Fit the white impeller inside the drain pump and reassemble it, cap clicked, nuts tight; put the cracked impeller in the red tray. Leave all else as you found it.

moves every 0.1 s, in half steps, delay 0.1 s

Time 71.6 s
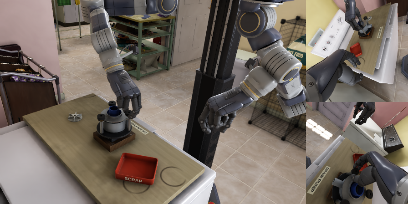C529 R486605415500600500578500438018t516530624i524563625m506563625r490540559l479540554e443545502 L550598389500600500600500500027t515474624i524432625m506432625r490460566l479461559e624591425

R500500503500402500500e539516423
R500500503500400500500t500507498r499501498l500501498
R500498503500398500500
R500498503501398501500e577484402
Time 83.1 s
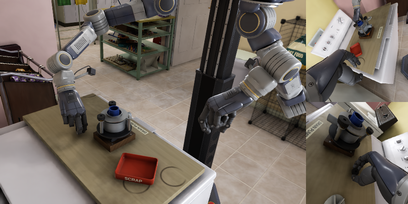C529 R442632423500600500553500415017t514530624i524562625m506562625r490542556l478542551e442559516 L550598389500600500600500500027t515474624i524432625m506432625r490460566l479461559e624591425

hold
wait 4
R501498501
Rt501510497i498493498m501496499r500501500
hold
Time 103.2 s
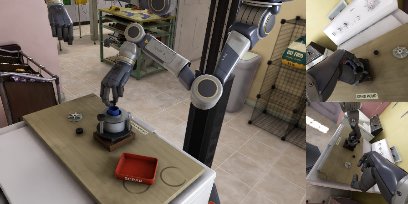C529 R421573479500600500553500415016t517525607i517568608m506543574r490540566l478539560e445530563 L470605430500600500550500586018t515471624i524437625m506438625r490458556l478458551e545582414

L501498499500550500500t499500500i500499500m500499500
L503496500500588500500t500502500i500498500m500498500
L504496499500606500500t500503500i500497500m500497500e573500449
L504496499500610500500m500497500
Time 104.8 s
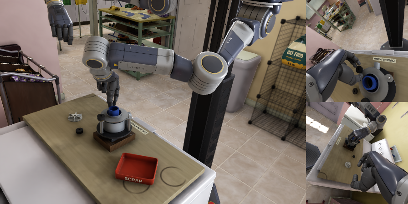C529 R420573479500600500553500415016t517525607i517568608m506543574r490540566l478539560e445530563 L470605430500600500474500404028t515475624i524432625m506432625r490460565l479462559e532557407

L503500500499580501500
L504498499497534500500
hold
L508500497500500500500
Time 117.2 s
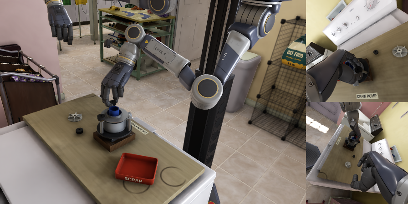C529 R420573479500600500553500415016t517525607i517568608m506543574r490540566l478539560e445530563 L470605430500600500550500587018t515470624i523437625m506437625r490458556l478458551e546582414

Lt499491498
L503500497500502500500t500496499i500501500m500502500
L503500497500508500500t500501500i499500500m500499500r500501500
L503498497500542500500t500502500i500498500m500498500
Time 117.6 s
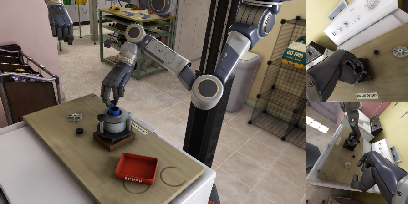C529 R420573479500600500553500415016t517525607i517568608m506543574r490540566l478539560e445530563 L471605430500600500551500586020t515471625i524437625m506437625r490457556l478458551e546583413

L503496497501584499500t499502500i500496500m500496500e558502453
L504496499500606500500t499502500i500496500
L506496500501612501500e571492452
L504496501501610501500t500501500
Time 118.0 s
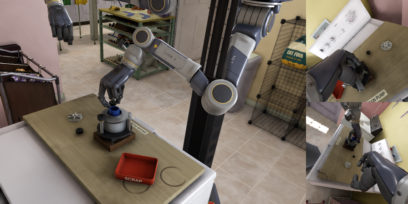C529 R421573479500600500553500415016t517525607i517568608m506543574r490540566l478539560e445530563 L471605430501600499591499541027t515474625i524433625m506433625r490458556l478458551e560582403

L503492503501608501500m500499500r500501504l500502504
L501494504501606501500i500499500r500501503l500501503
L501494501503602503500r500501507l501502505
L501494499503602503500l501500503
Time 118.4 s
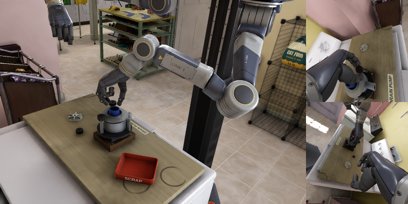C529 R420573479500600500553500415016t517525607i517568608m506543574r490540566l478539560e445530563 L471605430502600499593498463028t515475625i523432625m506432625r490459559l478459554e563576397

L501496499503604503500r500500503l500500503
L501498501503604503500r500500502l500500502
L501500501501606501500r500500502
L501502501501610501500r500500502l500500501e405438527
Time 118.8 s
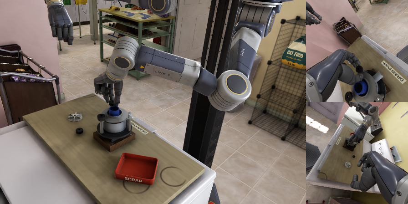C529 R420573479500600500553500415016t517525607i517568608m506543574r490540566l478539560e445530563 L471605430501600500539499408028t515475625i523432625m506432625r490460564l478460558e549567398

L503502500501610501500t499500500l500500501
L501504499501608501500r500500501
L501506499500608500500
L504502499499588501500l501501501
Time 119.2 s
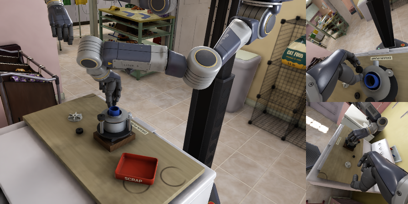C529 R420573479500600500553500415016t517525607i517568608m506543574r490540566l478539560e445530563 L470605430500600501458501409028t515475625i523432625m506432625r490460566l478460559e528554411

L506498500499544501500
hold
L507500496
hold
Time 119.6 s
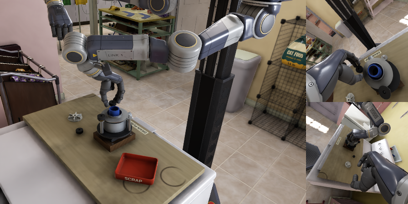C529 R420573479500600500553500415016t517525607i517568608m506543574r490540566l478539560e445530563 L470605430500600501433501426028t515475625i523432625m506432625r490460566l479461560e525552415

hold
Lt500496500i500502500m500504500
L504500501500490500500t500494500i500504500m500505500
L506500500500452500500t500494500m500505500e532518462
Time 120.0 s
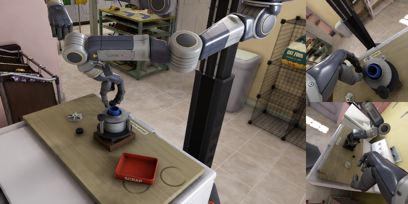C529 R420573479500600500553500415016t517525607i517568608m506543574r490540566l478539560e445530563 L470605430500600501434500425025t515473625i523433625m506434625r490460566l479461560e525552414

L507500499499412501500t500495500i500504501m500505500
L507498499500394500500t501497499i500501500m500502499
L506498497500390500500t502493498i500502499m500503498r500500498l500500498e596558443
L504500499500390500500t502490496i499503498m500505497r500500497
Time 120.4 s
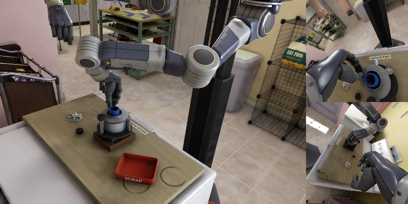C529 R420573479500600500553500415016t517525607i517568608m506543574r490540566l478539560e445530563 L470605430500600500493500400019t514470625i524435626m506436626r490460566l479461560e543563400

L504500501501390501500r500500497l501500497
L504498501501392501500t502492498i499504499r500500497e586548481
L504498501500394500500r500500497l501499497
L504498501500396500500r500500497e548552517
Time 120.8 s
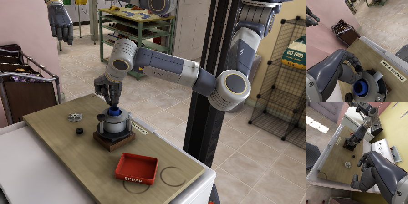C529 R420573479500600500553500415016t517525607i517568608m506543574r490540566l478539560e445530563 L471606430500600500569499427018t515469624i523435625m507436625r490460562l479461556e561574396

L504498501499396501500r500500497l500500498
L504498501499396501500r500500497l500500498
L504498501500396500500
L503500500500394500500
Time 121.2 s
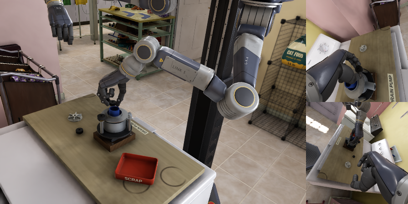C529 R420573479500600500553500415016t517525607i517568608m506543574r490540566l478539560e445530563 L471605430500600500600500498018t515469624i523435625m507436625r491460559l479460553e564583402

L503500500499392499500r499499499l500499499
L503498500499390499500e424494543
L503500500499390499500e417482541
L503500500497422500500m499504499r500499499l500499499
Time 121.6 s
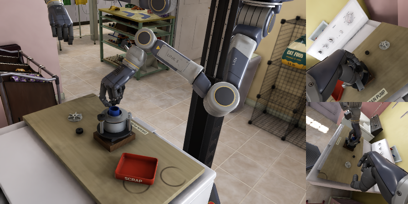C529 R420573479500600500553500415016t517525607i517568608m506543574r490540566l478539560e445530563 L471605430500600501570499571018t516469624i523435625m507437625r490459558l479459552e550583411

L503498500497468500500
L504498499499492499500
Lt500494498i500503499m500502499r500498499
Lt500495499i500502500r500499500
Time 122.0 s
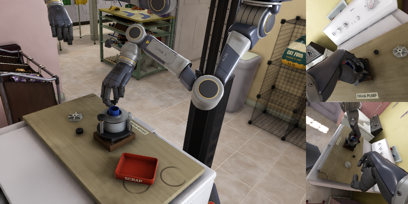C529 R420573479500600500553500415016t517525607i517568608m506543574r490540566l478539560e445530563 L471605430500600500550500587018t516469624i523435625m506437625r490459557l478458551e546583413

L504500499499502499500t500497500i500501500m500501500
L503500500499506499500t500499500i499500500m500499500r500501500
L503498500500536500500t500501500i500498500m500498500r500501500
L504498499501578499500t500503500i500497500m500497500e558504456
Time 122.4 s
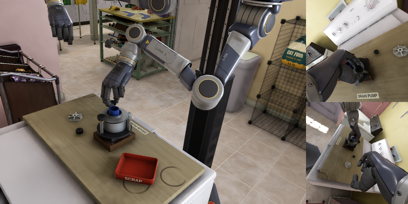C529 R420573479500600500553500415016t517525607i517568608m506543574r490540566l478539560e445530563 L471605430500600499555500583020t516470625i523434625m506436625r490458557l478458551e549583412

L506496497500602500500i500497500m500497500
L504494499501610501500t500503500i500499500m500497500r500500501l500500501e571494452
L504496501501608501500r500500503l500501504
L501496501501606501500r500501503l500501503
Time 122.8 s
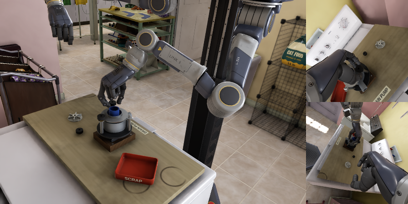C529 R421573479500600500553500415016t517525607i517568608m506543574r490540566l478539560e445530563 L471605430501600499597499522027t515474625i523432625m506433625r490459557l478459552e563582401

L501496501501604501500l501502503
L501494499501600501500r500500502l501502503
L501496499501600501500r500500502l501501504
L503498500503602500500r500500502
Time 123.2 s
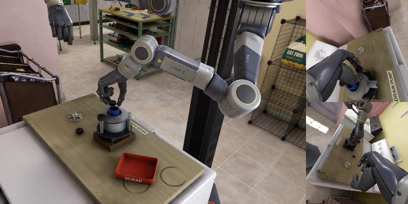C529 R420573479500600500553500415016t517525607i517568608m506543574r490540566l478539560e445530563 L471604430500600499585499448027t515474625i524432625m506432625r490459561l479461556e562575396

L503498500501604501500r500500502
L501500501501608501500r500500502l500500501
L501502501500610500500r500500502l500500501e404438526
L501502501500610500500t499501500r500500502
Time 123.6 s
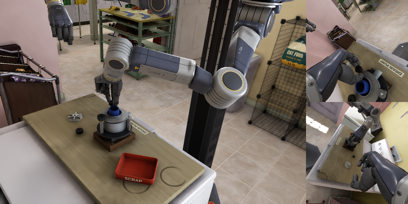C529 R420573479500600500553500415016t517525607i517568608m506543574r490540566l478539560e445530563 L471605430500600500521500402027t516474625i524432625m506432625r490460564l479461559e545564399

L503504500500608500500r500500502
L503506500501608501500
L504502499501592501500
L504498499499550501500
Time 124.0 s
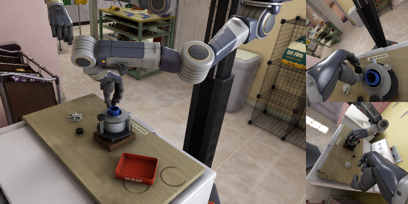C529 R420573479500600500553500415016t517525607i517568608m506543574r490540566l478539560e445530563 L471605430500600501443501418028t515475625i524432625m506432625r490460566l479461559e526553413

hold
hold
hold
hold
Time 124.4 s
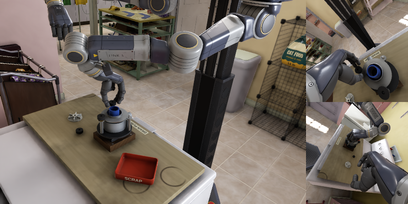C529 R421573479500600500553500415016t517525607i517568608m506543574r490540566l478539560e445530563 L471605430500600501433500426028t515475625i524432625m506432625r490460566l479461559e525552414

L504500501500498500500t500497500i500502500m500502500
L504500501500488500500t500494500i500505500m500505500
L504500501500450500500e532516462
L506500500500412500500t500495500i500505500m500505500
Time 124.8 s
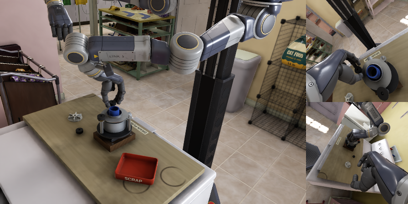C529 R420573480500600500553500415016t517525607i517568608m506543574r490540566l478539560e445530563 L471605430500600500440500420021t515471625i524435625m506435625r490460566l479461559e529554410

L507498499500396500500t500497499i500501500m500501500
L504498499500390500500t502493498i500501500m500502499r500500499l500500499e595556444
L503498500501390501500t503490497i499502499m500506497r500500497l501500497
L503498500500390503500i499503499
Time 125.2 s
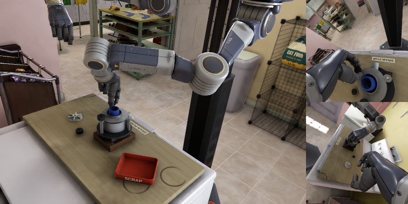C529 R421573479500600500553500415016t517525607i517568608m506543574r490540566l478539560e445530563 L471605430500600500514500401019t514469624i524437626m506433626r490460565l479461559e549566398

L500498500499392501500t503492498i499504499m500510497r500500497l501499497
L499498499500394500500m499511496r500500497
L499498496500394503500i500501500m499510497l500500498e550550515
L500500492499394501500i500499500m499510496r500500497l500500498
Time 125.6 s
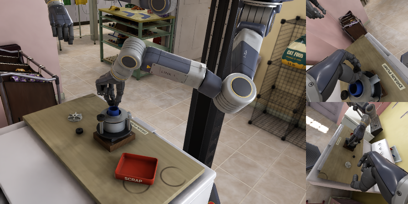C529 R421573480500600500553500415016t517525607i517568608m506543574r490540566l478539560e445530563 L471605431501600500581499442015t514467624i523441625m507433626r490460561l479460555e564577397

L500500492499394501500m499511496l500500498
L501500490497394500500m499509497r500499497l500499498
L504500490499392499500t502495499i500501500m498511496l500499498
L504500493499390499500t500495499m499509497r499499498
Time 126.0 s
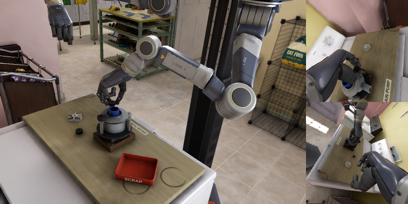C529 R420573480500600500553500415016t517525607i517568608m506543574r490540566l478539560e445530563 L471605431500600501599500517015t516467624i523440624m507433626r491459558l479460553e562584404

L504502493497388497500t502493499r499499499l500499499e424496540
L504502496497390497500t503492498m499510496e415482540
L507500496497422500500i500499500m499509497r500498499
L508500497497466500500m499510496
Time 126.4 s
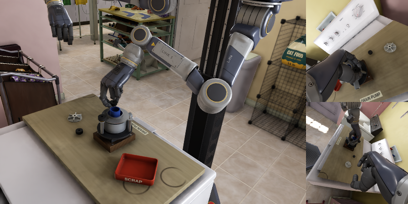C529 R420573479500600500553500415016t517525607i517568608m506543574r490540566l478539560e445530563 L470605430500600500557500582015t515468624i523442624m507434626r490458556l478458551e547583412

Lm499511496
hold
Lm498510496
L503498500500500500500t501494498m498509497
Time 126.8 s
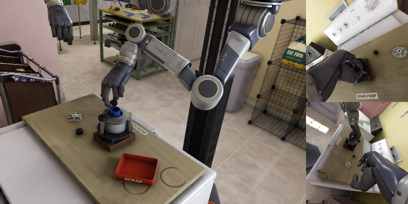C529 R420573479500600500553500415016t517525607i517568608m506543574r490540566l478539560e445530563 L471605430499600499551501586015t516467624i523441624m507434626r490457556l478458551e546583413

hold
L506500500i500501500m499510496
hold
L503498500500500500500
hold
L506498500
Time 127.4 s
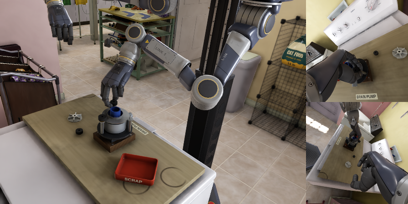C529 R420573479500600500553500415016t517525607i517568608m506543574r490540566l478539560e445530563 L470605430498600499550501587014t516467624i523442624m506435625r490457556l478458551e546582413

hold
Lt500494499m500508497
L507500501500502497500t500497500m500504499
L508502500500504497500t501500500m499500500
L508502500500504497500t500502500i500498500m499499500
L508500500500506497500t500503499i500497500m500497499
